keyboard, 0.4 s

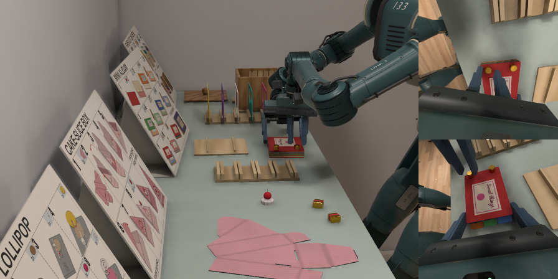R 205 577 1915, -3 66 -75, -100 -1 3, 94. L 230 548 1805, 0 100 -1, -94 0 35, 25. Base. Camera 597, 0 29 96, 100 2 0

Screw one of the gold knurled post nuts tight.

R> x6 L> f9
